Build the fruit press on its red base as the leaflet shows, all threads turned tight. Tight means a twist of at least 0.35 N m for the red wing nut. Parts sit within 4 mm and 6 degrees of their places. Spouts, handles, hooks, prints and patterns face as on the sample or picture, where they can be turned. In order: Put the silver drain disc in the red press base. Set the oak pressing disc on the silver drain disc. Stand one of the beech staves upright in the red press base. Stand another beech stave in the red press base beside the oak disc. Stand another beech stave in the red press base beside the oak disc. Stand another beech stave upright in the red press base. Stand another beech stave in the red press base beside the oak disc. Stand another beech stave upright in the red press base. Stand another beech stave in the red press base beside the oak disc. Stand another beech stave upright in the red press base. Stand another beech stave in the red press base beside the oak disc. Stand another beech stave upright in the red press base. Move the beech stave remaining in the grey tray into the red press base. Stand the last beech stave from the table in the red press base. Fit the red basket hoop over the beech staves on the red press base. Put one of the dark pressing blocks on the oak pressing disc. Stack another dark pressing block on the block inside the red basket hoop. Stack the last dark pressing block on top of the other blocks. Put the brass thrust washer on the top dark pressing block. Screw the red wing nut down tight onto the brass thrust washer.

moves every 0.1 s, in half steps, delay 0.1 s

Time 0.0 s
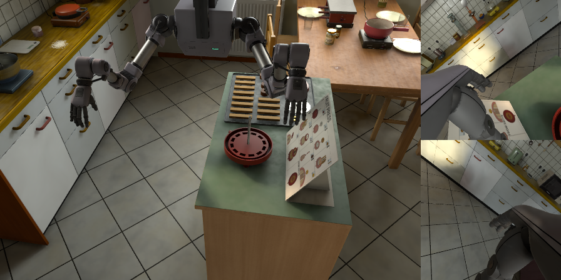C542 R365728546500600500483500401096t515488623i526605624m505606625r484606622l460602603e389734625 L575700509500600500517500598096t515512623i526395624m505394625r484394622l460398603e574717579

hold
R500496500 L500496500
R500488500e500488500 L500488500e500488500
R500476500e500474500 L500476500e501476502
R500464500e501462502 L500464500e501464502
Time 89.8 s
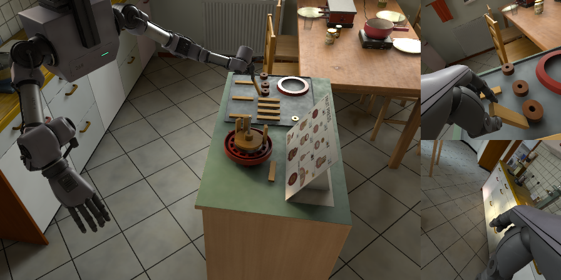C542 R419685389500600500578500438096t515488623i526605624m505606625r484606622l460602603e360691447 L557750654524597496503495400012t514474625i522437627m505456571r489460563l473462557e464696639

L509492500
hold
hold
L502494480502514501500t502494499i499507498m500500499r500500499l500500499
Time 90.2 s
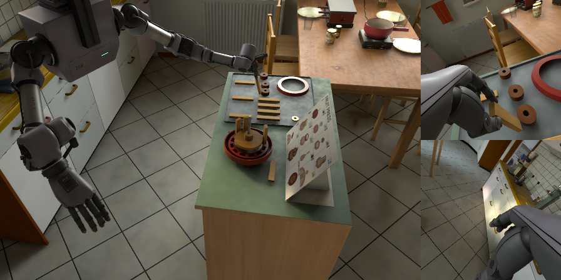C542 R419685389500600500578500438096t515488623i526605624m505606625r484606622l460602603e360691447 L560747653524597497503496400012t514474625i522437627m505456571r489460563l473462557e467695636

L502486460503528504500t502491498i499509497m500500497r500499497l500499498
L504478438503542504500i499510497r500500497
L508470427503550504500m500500497r500500497l500500498
L509468421503556506500t502491498m500500497r500499497l500499498
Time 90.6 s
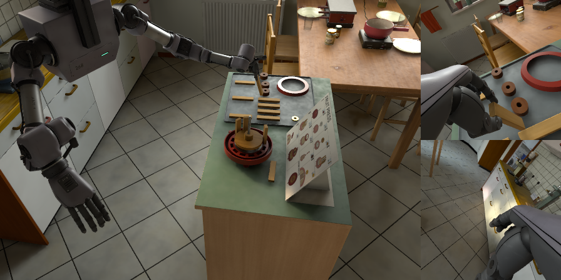C542 R419685389500600500578500438096t515488623i526605624m505606625r484606622l460602603e360691447 L561744646522597494484497401011t514474625i522438626m505456569r489459561l473461555e465696638

L509470416503558506500m500500497r500499498
L507472413503558504500r500499498l500499498
L505476412504558502500m500499498
L502482412505558503500t502490498i499510496
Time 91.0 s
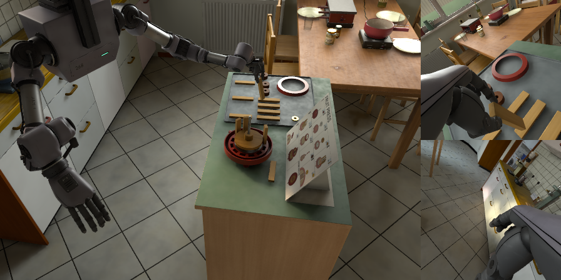C542 R419685389500600500578500438096t515488623i526605624m505606625r484606622l460602603e360691447 L562738628514598489445499416011t514474625i522438626m505456565r488458558l472460553e463698638

L503484408505558503500t502491498i499509497r500499499l500500499
L502488410505558503500
L499490406506560501500
L496494407506558501500
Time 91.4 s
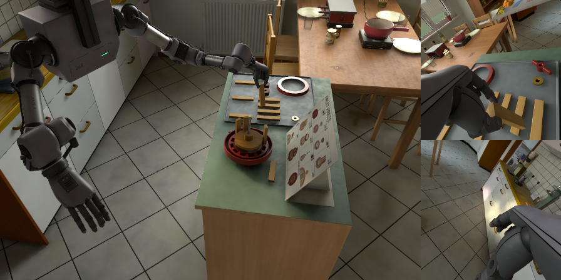C542 R419685389500600500578500438096t515488623i526605624m505606625r484606622l460602603e360691447 L562734609507599489416500446012t514474625i522438626m505455564r488457557l472460552e463701633

L495496409504558500500
L495498409505558498500
L495500409505558498500t502490498i499510497
L494502408505558498500t502491498i499509497
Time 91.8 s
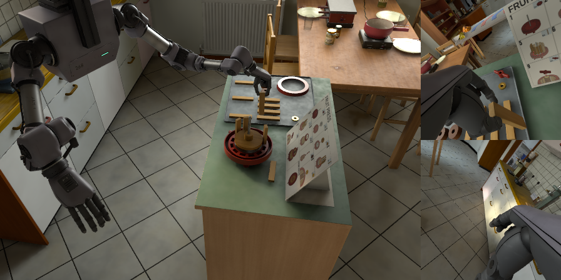C542 R419685389500600500578500438096t515488623i526605624m505606625r484606622l460602603e360691447 L561733589503600492401502486012t514473625i522438626m505455564r488457557l472460552e463705624

L493504409505558498500t502490498i499510497
L493506409505558496500t502491498
L492508411505558496500t502490498
L491510413505556496500t502488497i499512496m500500499
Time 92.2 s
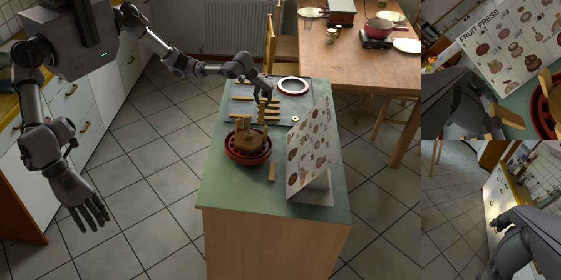C542 R419685389500600500578500438096t515488623i526605624m505606625r484606622l460602603e360691447 L560734570502600495404503529012t514473625i522438626m505455564r488457557l472460552e464707612

L489510416503554495500t502487497i499513495r500500499
L491510433502544496500t503485497i499515495l500499499
L494510453501532498500t503484496i499516494
L497506476501516498500t503485496i499514495
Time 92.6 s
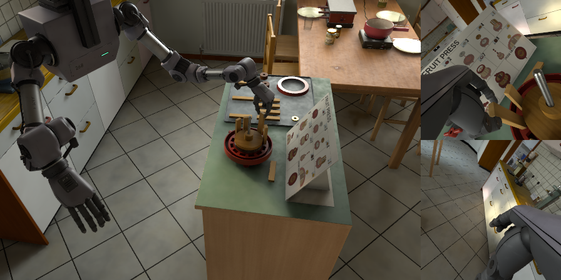C542 R419685389500600500578500438096t515488623i526605624m505606625r484606622l460602603e360691447 L558736553503600497422505562011t514473625i522438626m505455563r488457556l472460551e466706602

L498502492500506500500t502491498i499510497
Li499509497
Lr500500501l500501501
Lm500500501
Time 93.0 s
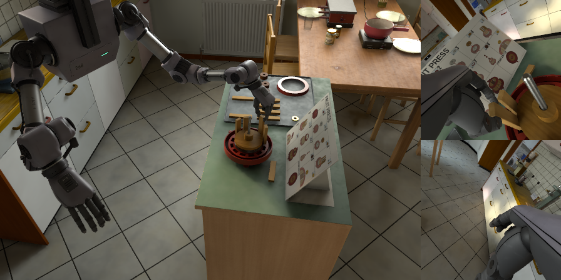C542 R419685389500600500578500438096t515488623i526605624m505606625r484606622l460602603e360691447 L557737549503600497427505568012t514473625i522438626m505455563r488457556l472459551e466706599

hold
L501500503
hold
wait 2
L498500499504500493500
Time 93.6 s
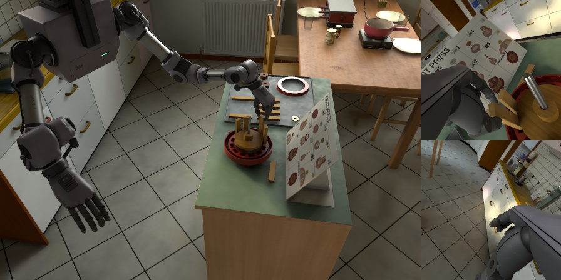C542 R419685389500600500578500438096t515488623i526605624m505606625r484606622l460602603e360691447 L558737550503600497427505568012t514473625i522438626m505455564r488457557l472460552e466706600

L497500496509498487500
L496504495510498485500
L497504496509498487500
L498502499505500491500
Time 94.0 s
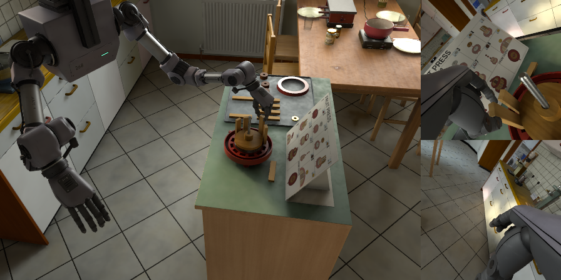C542 R419685389500600500578500438096t515488623i526605624m505606625r484606622l460602603e360691447 L557737549511599502427507568012t514473625i522438626m505455564r488457557l472460552e463708598

L499500497502500496500
hold
hold
hold
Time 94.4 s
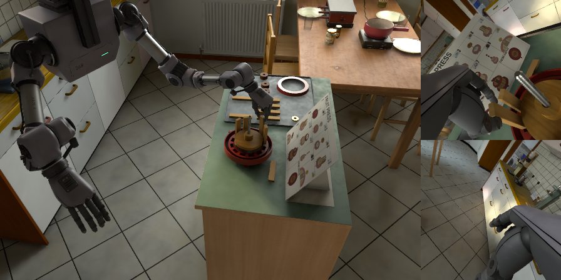C542 R419685389500600500578500438096t515488623i526605624m505606625r484606622l460602603e360691447 L557738549515599504427508568012t514473625i522438626m505455564r488457557l472460552e462709597

L498502499502500501500
L499504497505500503500
L499506497
L501508498
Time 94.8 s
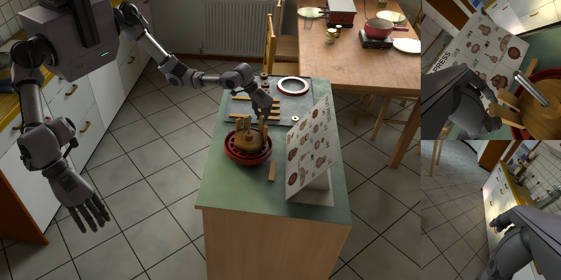C542 R419685389500600500578500438096t515488623i526605624m505606625r484606622l460602603e360691447 L557738549514599506427506568012t514473625i522438626m505455564r488457557l472460552e462709596

L499510502
L500510500
L500510500
L500510500
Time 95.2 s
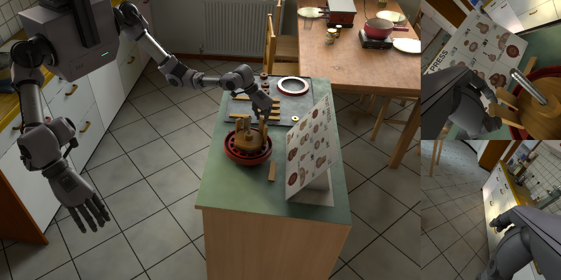C542 R419685389500600500578500438096t515488623i526605624m505606625r484606622l460602603e360691447 L557740549513599507427505568012t514473625i522438626m505455564r488457557l472460552e462709596

L500510500
L502510501
L502510501
L502510501
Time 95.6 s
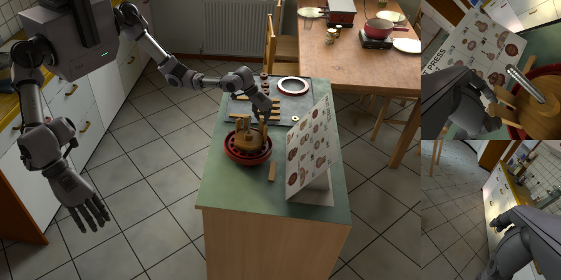C542 R419685389500600500578500438096t515488623i526605624m505606625r484606622l460602603e360691447 L557742549513599506427505568012t514473625i522438626m505455564r488457557l472460552e461709595

Lt503491498
L500502500
hold
hold
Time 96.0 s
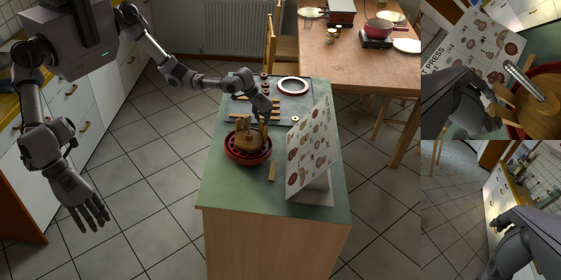C542 R419685389500600500578500438096t515488623i526605624m505606625r484606622l460602603e360691447 L557744549513599506427505568012t515473625i522438626m505455564r488457557l472460552e461709595

L500502500t501495499i500505499
Lt499500500i500501500
Lt500501500i500499500
hold
